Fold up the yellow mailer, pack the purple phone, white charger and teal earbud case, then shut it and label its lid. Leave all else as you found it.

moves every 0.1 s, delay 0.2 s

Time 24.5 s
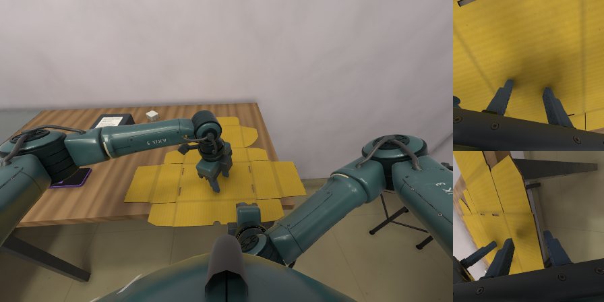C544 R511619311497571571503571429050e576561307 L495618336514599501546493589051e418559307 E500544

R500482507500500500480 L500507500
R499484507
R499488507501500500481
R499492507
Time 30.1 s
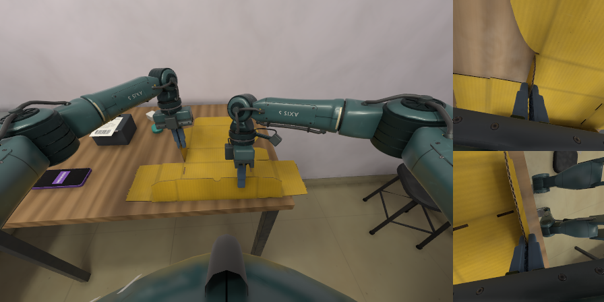C544 R511608327500593463504463407003e574545311 L461607366508598480600493507003e421550309 E500544

R500503490524499500500
R501503490523499500500 L499501499501500500500
R500504493514499501500 L499499497508500500500
R500504497505499500500 L499497493516500501500
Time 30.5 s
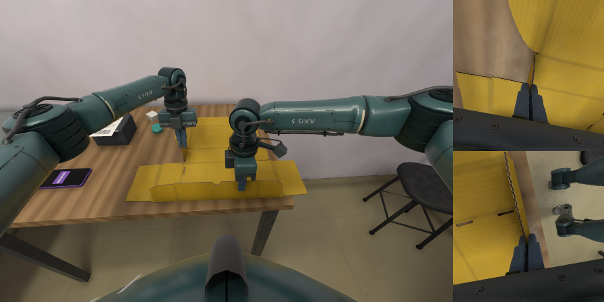C544 R511608324500600492504492400003e580541309 L461607366501598480600500505002e426549311 E500544

L499497491521500501500
L500497490522500501500
L500497490523500501500
L500498489523500501500
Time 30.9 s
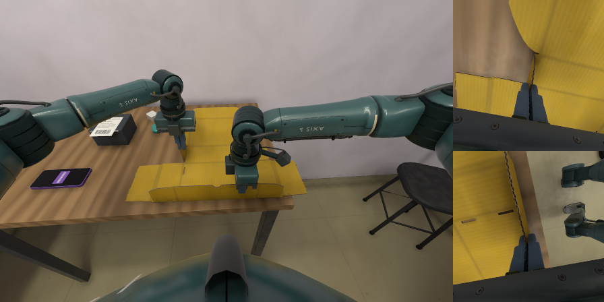C544 R511607323500600501504501400003e582539309 L462605362500600504600500505002e412548307 E500544

L500499489523500501500
L500500488523501501500
L501500491516501501500
hold
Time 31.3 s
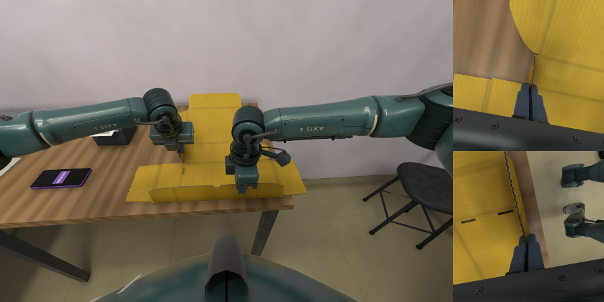C544 R511607323500600501505501400003e582539309 L462604358498593538600500505002e399548300 E500544

L501500500501501500500
hold
hold
L502503493500500500504
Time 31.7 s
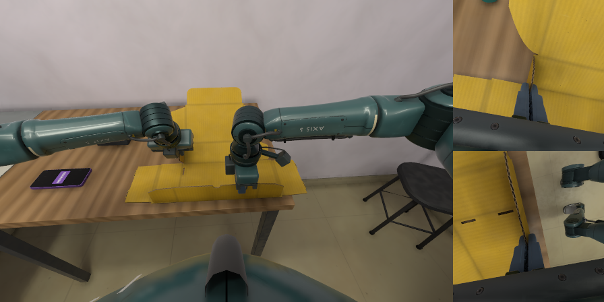C544 R511607323500600500505501400003e582539309 L462604356498588547600500505002e396549297 E500544

L502505485
L503509479
L504512478
L504516479497502499504
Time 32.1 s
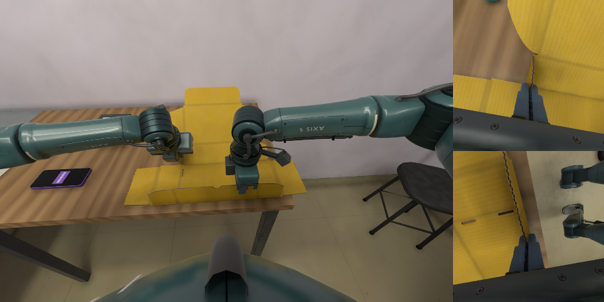C544 R511607323500600500506500400003e583539308 L461605353497587549600500507003e395549296 E500544

L504519481495503499500
L504521484490503499500
L503523487484502499500
L503523492482502499500
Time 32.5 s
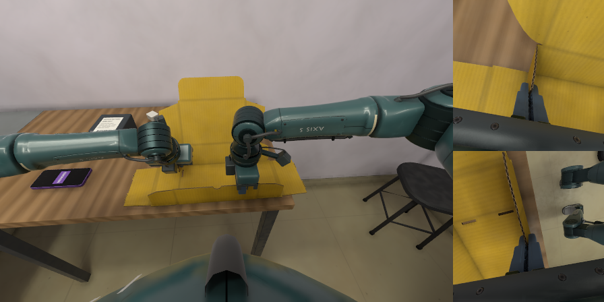C544 R511608323500600500506500400003e583539309 L462609346497588548600500506004e393551295 E500544

L503523495482502498500
L502524497487501499500
L502524499
L501519500
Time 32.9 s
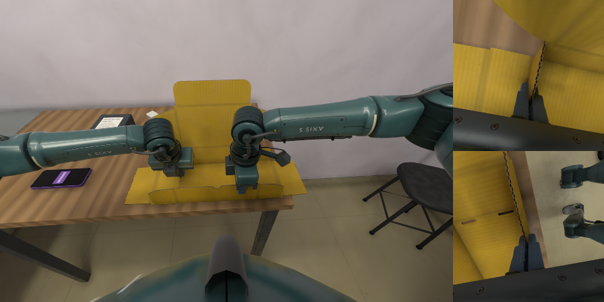C544 R511608323500600500505500400003e582539309 L462616343498596528600500506003e395553297 E500544

hold
hold
R501505499509500500500
R503505496518499501511
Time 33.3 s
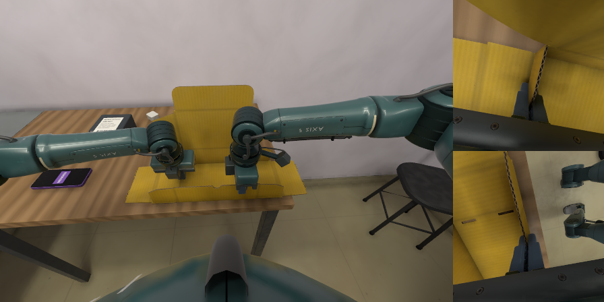C544 R511608323500600501505501400003e582539309 L462619343499596526600500505003e397554297 E500544

R503506495519499501500
R503503496514499501500
R505487493507499500500
R509470489502498499505
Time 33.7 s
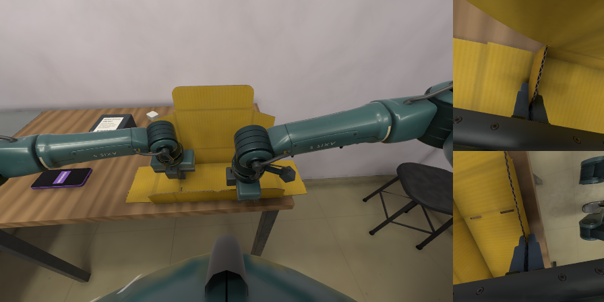C544 R511608321499597524505524403003e584537309 L463619343499596526600500505003e397554297 E500544

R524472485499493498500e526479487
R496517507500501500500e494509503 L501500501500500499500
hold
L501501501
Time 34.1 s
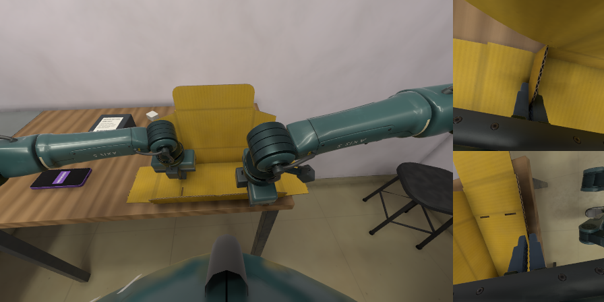C544 R517600317499596528510528405005e589532306 L463618343500597526600499505003e397554297 E500544

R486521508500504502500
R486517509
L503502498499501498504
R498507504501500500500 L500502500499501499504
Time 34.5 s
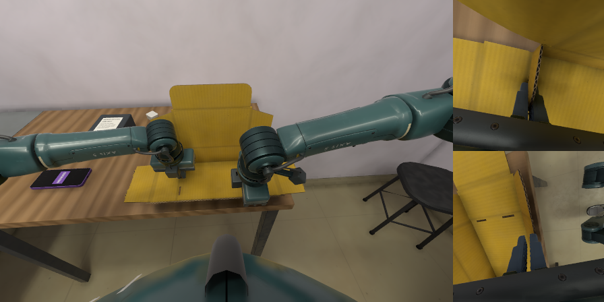C544 R512604319499596527506527404006e586534307 L462618343498596527600500506008e396554297 E500544

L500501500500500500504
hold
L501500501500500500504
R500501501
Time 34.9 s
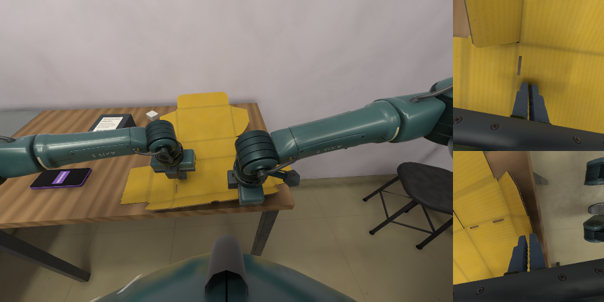C544 R512606319499596527506527404005e584536308 L463618342500597526600498505005e396554296 E500544

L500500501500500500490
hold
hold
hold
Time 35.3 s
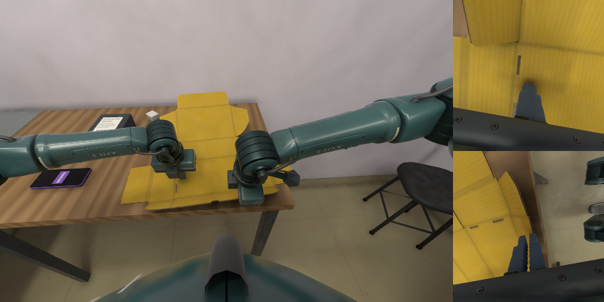C544 R512606320499596528506528404005e585536308 L463618342500597526600498505000e397554297 E500544

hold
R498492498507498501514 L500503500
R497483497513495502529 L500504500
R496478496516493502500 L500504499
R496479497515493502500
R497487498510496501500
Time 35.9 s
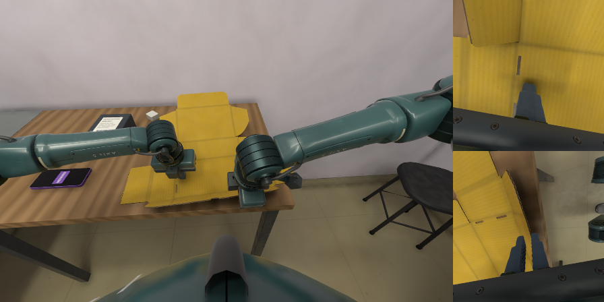C544 R511602319497593536508537407016e585534307 L463618343500597526600498505000e396554297 E500544

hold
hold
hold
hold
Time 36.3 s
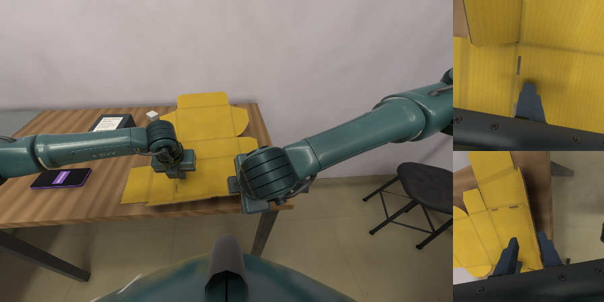C544 R510596318493586550513550415034e584531307 L463618343500596526600498505000e396554297 E500544

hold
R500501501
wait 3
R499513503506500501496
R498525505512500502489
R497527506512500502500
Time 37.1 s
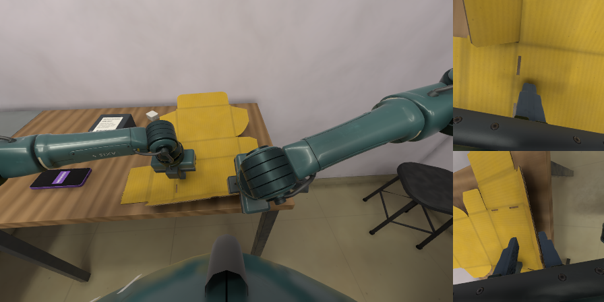C544 R510597318493586550513550414034e584531307 L463618343500596526600498505000e396554297 E500544

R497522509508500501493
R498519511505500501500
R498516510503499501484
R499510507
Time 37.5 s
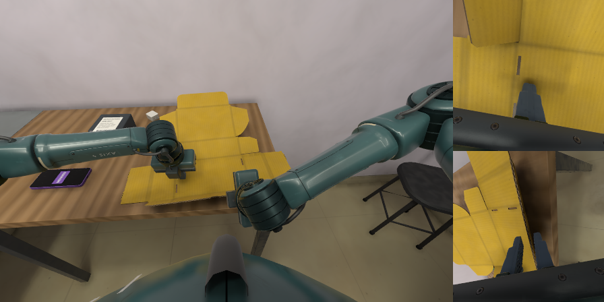C544 R509607321491578562511563423016e581540309 L463618343500597526600498505000e396554297 E500544

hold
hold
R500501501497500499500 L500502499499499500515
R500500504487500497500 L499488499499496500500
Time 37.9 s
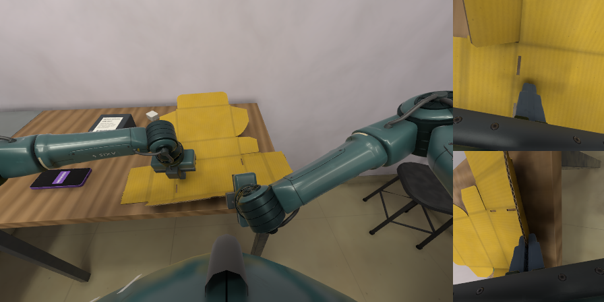C544 R509611324490576565511565425003e581543309 L463618343500596526600498505000e396554297 E500544

R500498508477501495500 L496471500498493500527
R500497510471501495500 L493458501499494497500
R500497510470501495500 L491456502500497493523
R501499508470502495500 L486456507502500487500
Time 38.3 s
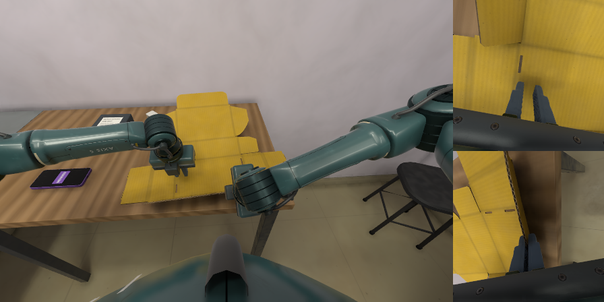C544 R508610326492586551513552415003e582539309 L463613342499597525599498510022e396552297 E500544

R501499505470503495500 L483461513503503483511
R502500502470504496500 L479475526504506480500
R503501500470505496500 L479491535504507479500
R504503500470505497500 L486500525503504487500
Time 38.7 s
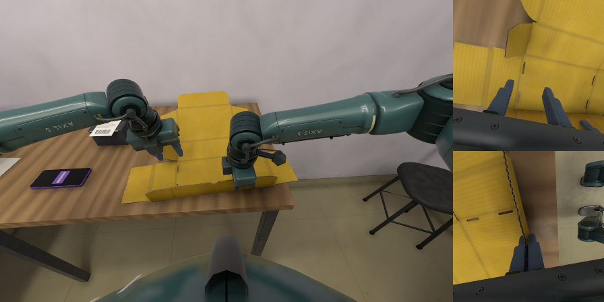C544 R508608329499599510514510401003e580536309 L457594345515595527598481511050e386546289 E500544

R504504500470504497500 L494501510502501495500
R503505501469504498500
R502506502471503497500
R501506503475502498500
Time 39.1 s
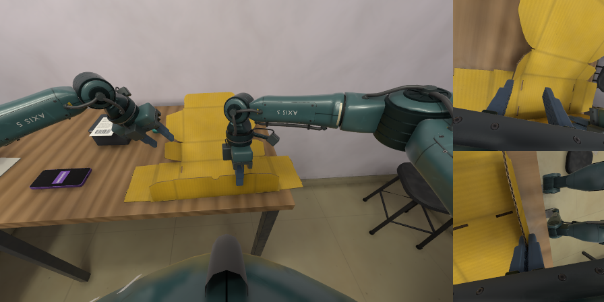C544 R510609329503594467508467406003e572543311 L451592355536588530592461504050e382548283 E500544

R501505503480501498500
R500505504483501498500
R500503502
R500500498504500500500
